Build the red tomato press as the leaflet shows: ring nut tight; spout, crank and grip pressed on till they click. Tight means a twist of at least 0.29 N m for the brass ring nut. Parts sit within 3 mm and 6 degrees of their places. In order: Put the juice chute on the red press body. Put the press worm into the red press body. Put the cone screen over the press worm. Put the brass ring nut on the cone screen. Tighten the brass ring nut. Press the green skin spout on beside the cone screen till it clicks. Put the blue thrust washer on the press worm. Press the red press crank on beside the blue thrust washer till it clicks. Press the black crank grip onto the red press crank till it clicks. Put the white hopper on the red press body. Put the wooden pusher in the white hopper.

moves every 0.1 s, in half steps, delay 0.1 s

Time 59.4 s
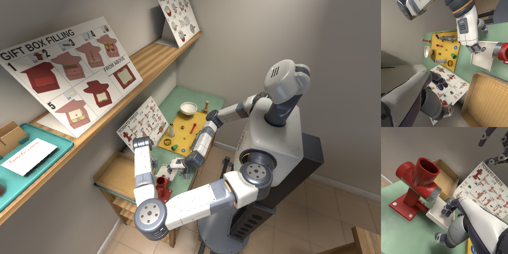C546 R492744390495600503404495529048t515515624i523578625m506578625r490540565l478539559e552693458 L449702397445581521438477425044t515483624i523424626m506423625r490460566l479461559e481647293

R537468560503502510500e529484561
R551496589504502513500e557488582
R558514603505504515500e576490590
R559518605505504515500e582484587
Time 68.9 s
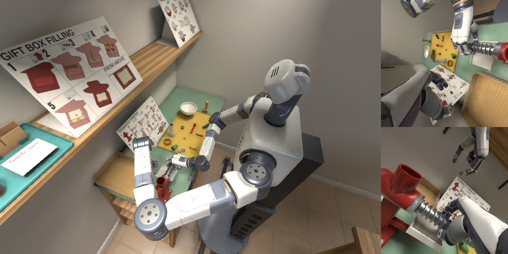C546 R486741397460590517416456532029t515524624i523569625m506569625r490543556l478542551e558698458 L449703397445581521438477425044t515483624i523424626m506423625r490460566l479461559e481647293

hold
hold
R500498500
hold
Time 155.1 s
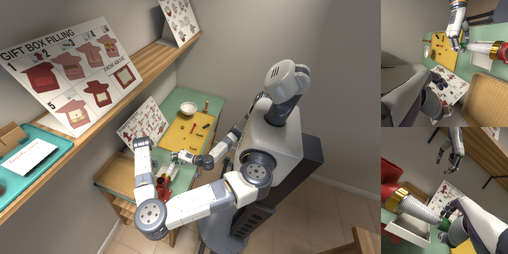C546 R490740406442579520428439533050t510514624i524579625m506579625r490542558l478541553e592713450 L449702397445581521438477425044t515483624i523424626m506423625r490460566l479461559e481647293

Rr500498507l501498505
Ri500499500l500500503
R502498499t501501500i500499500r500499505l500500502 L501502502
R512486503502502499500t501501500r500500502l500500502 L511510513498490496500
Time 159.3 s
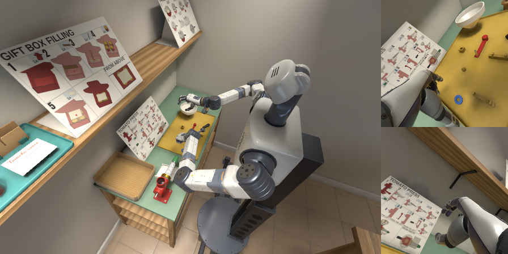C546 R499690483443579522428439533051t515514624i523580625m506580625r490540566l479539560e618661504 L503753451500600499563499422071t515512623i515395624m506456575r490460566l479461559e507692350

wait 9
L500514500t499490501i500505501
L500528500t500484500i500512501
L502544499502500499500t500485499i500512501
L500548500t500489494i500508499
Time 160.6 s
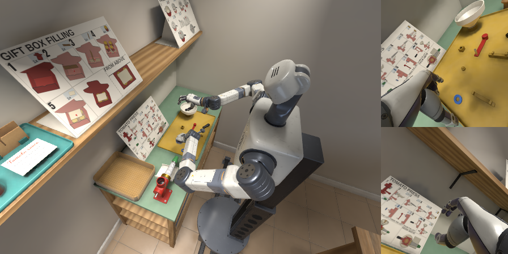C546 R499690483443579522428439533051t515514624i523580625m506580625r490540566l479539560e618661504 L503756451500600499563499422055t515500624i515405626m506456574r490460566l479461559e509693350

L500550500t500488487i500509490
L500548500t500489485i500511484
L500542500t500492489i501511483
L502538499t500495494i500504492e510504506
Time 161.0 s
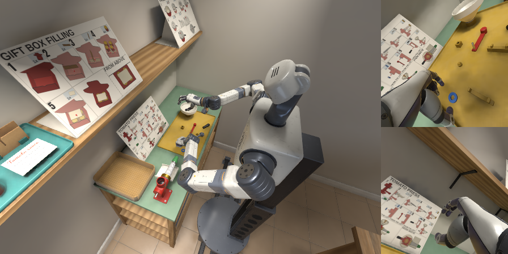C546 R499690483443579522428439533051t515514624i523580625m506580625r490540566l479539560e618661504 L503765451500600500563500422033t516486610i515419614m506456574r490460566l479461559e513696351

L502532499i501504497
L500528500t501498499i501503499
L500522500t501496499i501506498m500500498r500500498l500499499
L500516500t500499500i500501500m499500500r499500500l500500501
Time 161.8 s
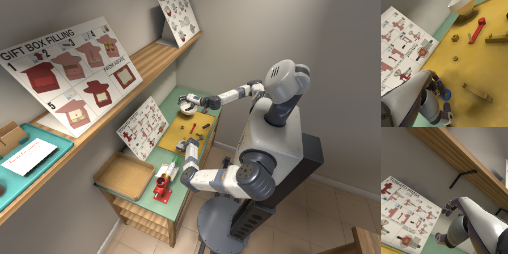C546 R499690483443579522428439533051t515514624i523580625m506580625r490540566l479539560e618661504 L503773451500600500563500422026t516481607i516424608m506456574r490460566l478461560e515697353

hold
L500502500
hold
L500504500
hold
L500504500
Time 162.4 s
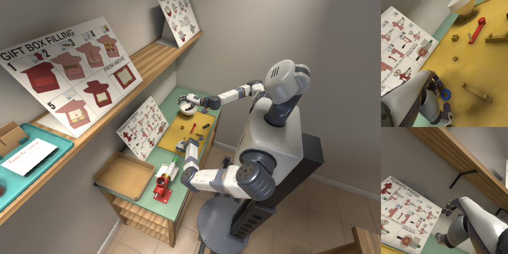C546 R499690483443579522428439533051t515514624i523580625m506580625r490540566l479539560e618661504 L503773451500600500563500422026t516481607i516424608m506456574r490460566l478461560e515697353

hold
L500504500
hold
hold
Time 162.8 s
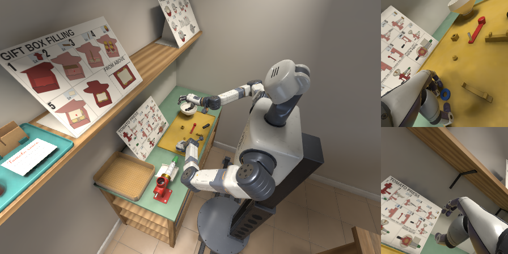C546 R499690483443579522428439533051t515514624i523580625m506580625r490540566l479539560e618661504 L503774451500600500563500422026t516481607i516424608m506456574r490460566l478461560e516697353

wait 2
L500502500
L500504500
L500504500
hold
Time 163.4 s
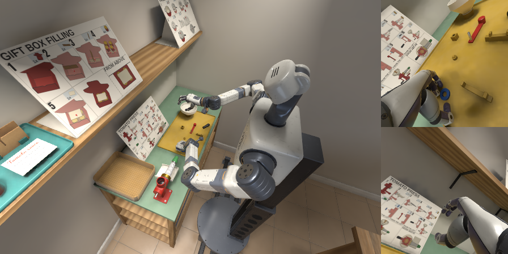C546 R499690483443579522428439533051t515514624i523580625m506580625r490540566l479539560e618661504 L503775451500600500563500422026t516481607i516424608m506456574r490460566l478461560e516697353

L500502500
L500504500
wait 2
Lt501495500i500505501
L500502500500500500500
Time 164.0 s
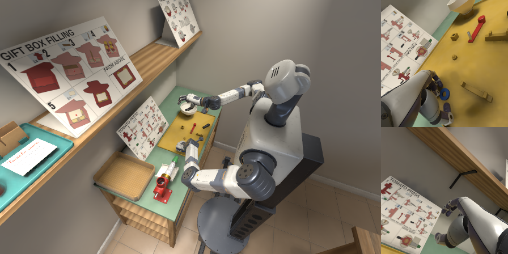C546 R499690483443579522428439533051t515514624i523580625m506580625r490540566l479539560e618661504 L503775451500600500563500422025t516481607i516425607m506456574r490460566l478461560e516697354

hold
Li501505500
L501504497i501505500
Li501505500
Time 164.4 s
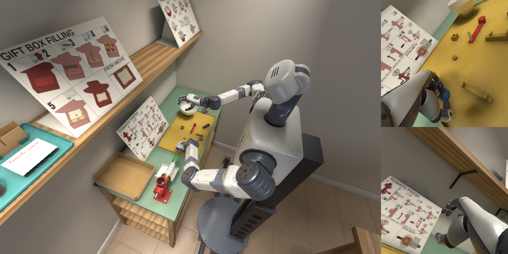C546 R499690483443579522428439533051t515514624i523580625m506580625r490540566l479539560e618661504 L503775451500600500563500422018t517476607i517430608m506456574r490460566l478461560e516697354

Lt500497500i500505500
Lt500496500i500505500
Li500505500
Lt500500499i500501500
Lt500498499i500503499m500500498r500500498l501500498
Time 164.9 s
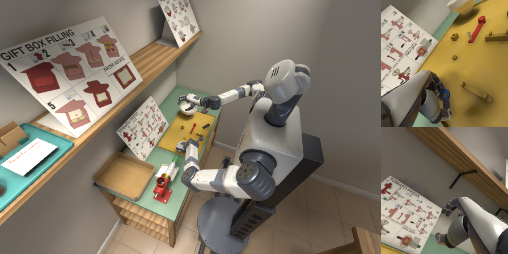C546 R499690483443579522428439533051t515514624i523580625m506580625r490540566l479539560e618661504 L503775451500600500563500422014t517474607i517434608m506457574r490460566l478461560e516697353

Li501504498m500500497r500500497
Lt501496499m500500497l501500497
Li501505499m500500497r500500497
Lm500500497r500500497l500500497
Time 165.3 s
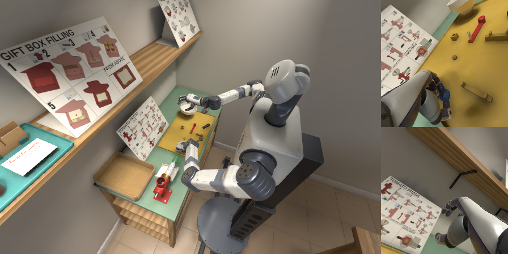C546 R499690483443579522428439533051t515514624i523580625m506580625r490540566l479539560e618661504 L503775451500600500563500422013t517474607i518434608m506456571r490460563l479461557e516697353

L500502500t500497499m500500497
Lm500500497r500500497l500500498
Lm500500497l500499498
L500496500
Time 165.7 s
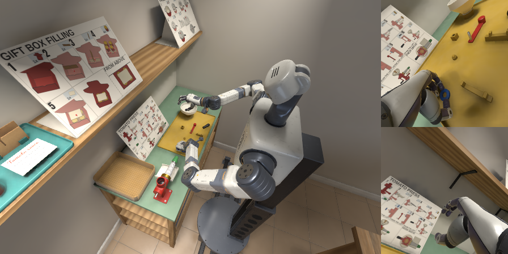C546 R499690483443579522428439533051t515514624i523580625m506580625r490540566l479539560e618661504 L503775451500600500563500422013t517474607i518434608m506456567r490460560l479461555e516697353

L500490500m500499498r500499498l500499498
L500484500
L500480500
L500480500m500500499r500498499l500499499
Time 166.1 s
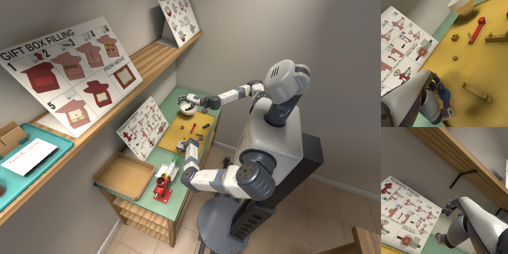C546 R499690483443579522428439533051t515514624i523580625m506580625r490540566l479539560e618661504 L503773451500600500563500422014t517474607i518434608m506455565r490459558l478459552e515697352

L500478500
L500484500
hold
hold
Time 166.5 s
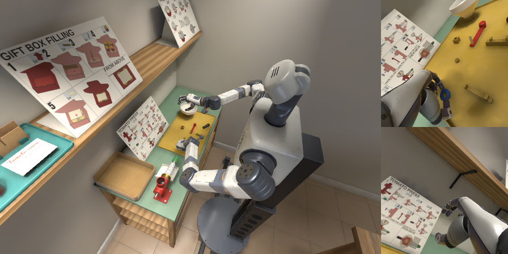C546 R499690483443579522428439533051t515514624i523580625m506580625r490540566l479539560e618661504 L503769451500600500563500422014t517474607i518434608m506456564r490458557l478459552e514696352

L498498501
hold
L500494500
L499472498501494493500
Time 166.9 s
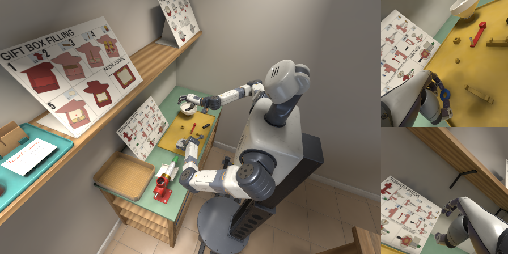C546 R499690483443579522428439533051t515514624i523580625m506580625r490540566l479539560e618661504 L503769451500600500563500422014t517474607i518434608m506456564r490458557l478459552e514696352

L497442499501486484500e473484491
L495412498500478473500e453464494
L494398496499474470500e449458495
L494390496500472467500e457464494
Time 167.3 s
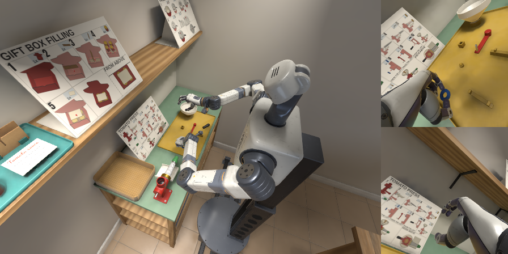C546 R499690483443579522428439533051t515514624i523580625m506580625r490540566l479539560e618661504 L503757450512599501570493429014t517474607i518434608m506456564r490458557l478459552e507691350

L494390496500472467500e469472495
L494388496500472467500e474474497
L495390494500474467500e478474500
L493394490500474467500e479478497
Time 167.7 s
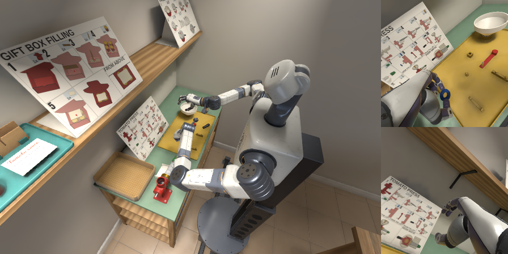C546 R499690483443579522428439533051t515514624i523580625m506580625r490540566l479539560e618661504 L502736450532595506579477443014t517474607i518434608m506456564r490458557l478459552e501686349

L490400485500472467500e480480494
L487410473500472467500
L485416463502472466500
L480430450502472468500
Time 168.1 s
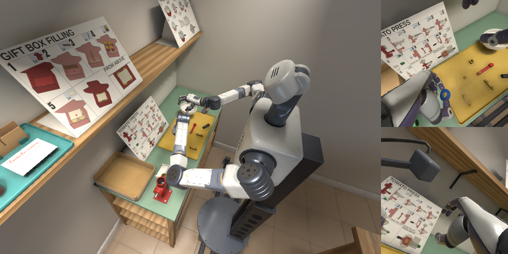C546 R499690483443579522428439533051t515514624i523580625m506580625r490540566l479539560e618661504 L501717446549586514581460458014t517474607i518434608m506456564r490458557l478459552e497683346

L477440438505472469500
L472454423505472469500
L468466409505472469500
L462482396505472469500
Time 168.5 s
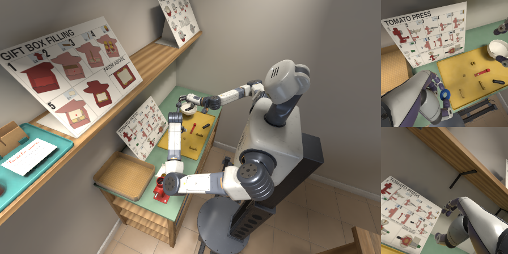C546 R499690483443579522428439533051t515514624i523580625m506580625r490540566l479539560e618661504 L497705434562574527578445471014t517474607i518434608m506456564r490458557l478459552e496686334

L460492388506472471500e507520388
L459500382507474472500
L460502384506474475500
L459504382508474474500
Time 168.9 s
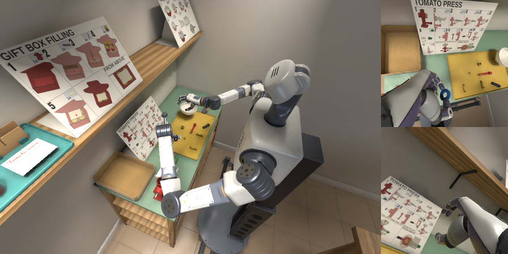C546 R499690483443579522428439533051t515514624i523580625m506580625r490540566l479539560e618661504 L490703413568560542571432483014t517474607i518434608m506456564r490458557l478459552e498690312

L462504383508474476500
L461504381508476476500
L461504381508476476500
L460504384508476476500
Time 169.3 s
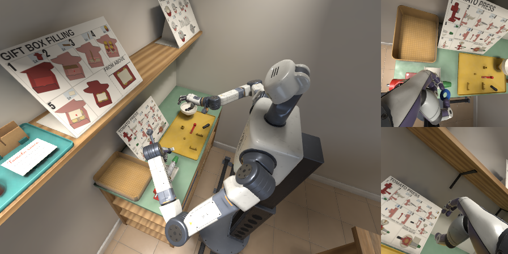C546 R499690483443579522428439533051t515514624i523580625m506580625r490540566l479539560e618661504 L482703392568546557561422490014t517474607i518434608m506456564r490458557l478459552e505691292

L462504383508474476500
L462504383509474478500
L462506383509474478500
L465510384512476479500
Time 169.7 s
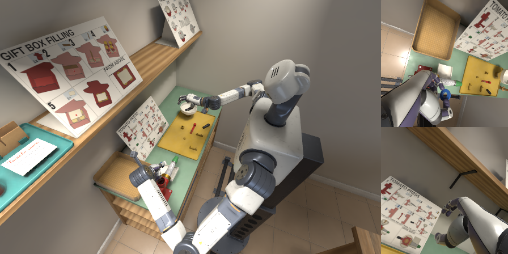C546 R499690483443579522428439533051t515514624i523580625m506580625r490540566l479539560e618661504 L474703369563532571550413495014t517474607i518434608m506456564r490458557l478459552e514687274

L464520388512474479500
L469542397514472478500
L474566413516470477500
L483592437516470479500
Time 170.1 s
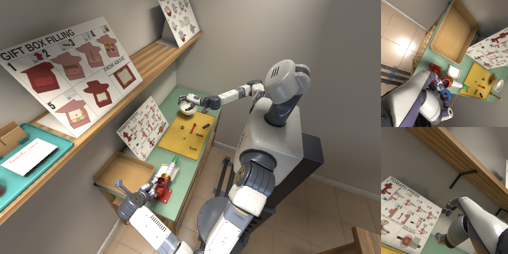C546 R499690483443579522428439533051t515514624i523580625m506580625r490540566l479539560e618661504 L467708349553517583538408495014t517474607i518434608m506456564r490458557l478459552e524685264

L490608460516472482500
L497620479515472484500
L502622490514474487500
L508602507513478489500
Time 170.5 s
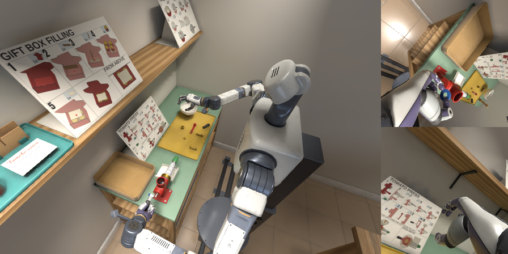C546 R499690483443579522428439533051t515514624i523580625m506580625r490540566l479539560e618661504 L465728342537502593527404491014t517474607i518434608m506456564r490458557l478459552e533693267

L512578521509484491500
L510542526
L509518523
L504502513
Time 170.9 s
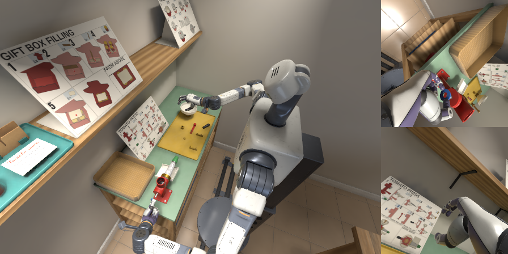C546 R499690483443579522428439533051t515514624i523580625m506580625r490540566l479539560e618661504 L466741345528495596524404488014t517474607i518434608m506456564r490458557l478459552e536699272

hold
hold
hold
L504500503500492500500
L505502506500486500500
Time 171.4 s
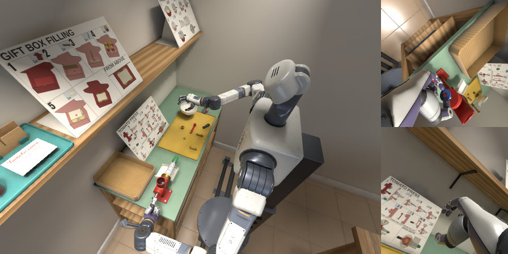C546 R499690483443579522428439533051t515514624i523580625m506580625r490540566l479539560e618661504 L467741347528495596524404488014t517474607i518434608m506456564r490458557l478459552e537699272

L507502510500486500500
L505500511i501505497
L504500513
L504502513
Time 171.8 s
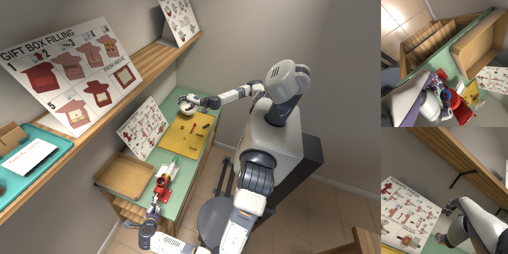C546 R499690483443579522428439533051t515514624i523580625m506580625r490540566l479539560e618661504 L468741348521495598525404490014t517474607i518434608m506456564r490458557l478459552e540700272

L504500513
L506500513
L507500514
L507500514
